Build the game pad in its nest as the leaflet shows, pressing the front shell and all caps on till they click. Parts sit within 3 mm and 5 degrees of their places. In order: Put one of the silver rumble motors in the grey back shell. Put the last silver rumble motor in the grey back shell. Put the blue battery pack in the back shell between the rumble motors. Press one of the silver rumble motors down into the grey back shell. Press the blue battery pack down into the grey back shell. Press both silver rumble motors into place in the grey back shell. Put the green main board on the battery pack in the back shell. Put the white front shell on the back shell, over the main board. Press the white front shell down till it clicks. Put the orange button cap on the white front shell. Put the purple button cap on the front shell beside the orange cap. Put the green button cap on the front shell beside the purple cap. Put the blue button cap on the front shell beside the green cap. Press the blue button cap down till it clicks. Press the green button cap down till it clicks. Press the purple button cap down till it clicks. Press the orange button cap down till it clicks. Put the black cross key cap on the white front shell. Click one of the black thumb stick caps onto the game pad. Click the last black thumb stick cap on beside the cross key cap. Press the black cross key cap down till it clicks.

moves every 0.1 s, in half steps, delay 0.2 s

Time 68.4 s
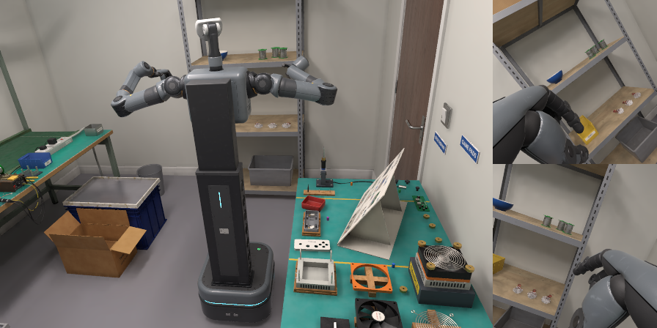C526 R564625784477585547531460586071t517487622i529605623m506544575r487540567e584616652 L376620803528590533458542420007t516471624i525437625m506456575r487460567e335619691

R503500496 L504498498 B500500446
B500500440
B500500434
R502500499 L501500502500502500500 B500500429
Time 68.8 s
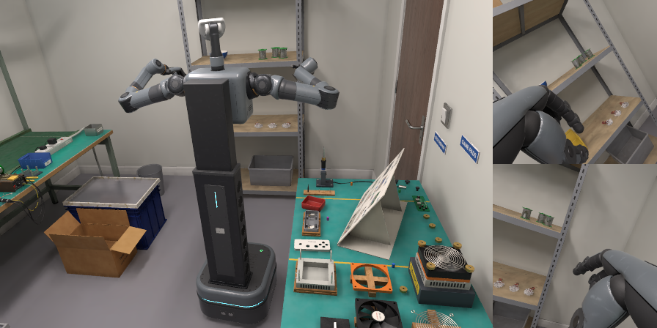C526 R581626767484585550543460581071t517487622i529605623m506544575r487540567e581616632 L398620814533590528446542427007t516471624i525437625m506456575r487460567e341619710

B500500424
L502500499 B500500420
B500500417
B500500415
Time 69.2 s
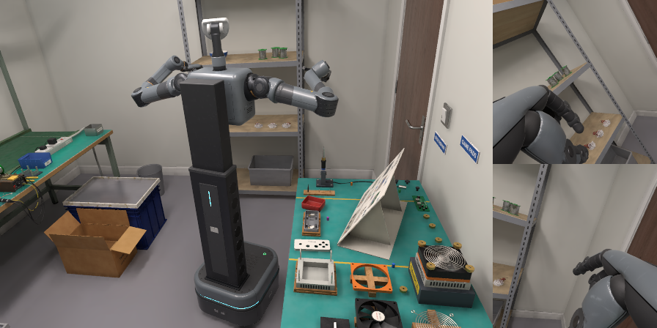C526 R600626738495585552559460570071t517487622i529605623m506544575r487540567e572616605 L432620823538590520431542441007t516471624i525437625m506456575r487460567e355619735

B500500415
L500500500 B500500416
B500500418
B500500420
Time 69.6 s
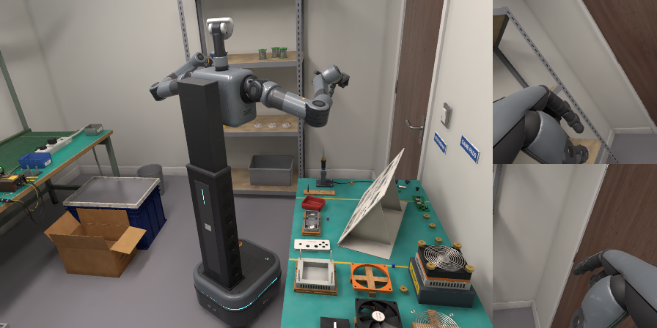C526 R616626695510585551576460551071t517487622i529605623m506544575r487540567e554616579 L478620823542590509418542462007t516471624i525437625m506456575r487460567e376619758

B500500423
B500500428
B500500434
B500500440
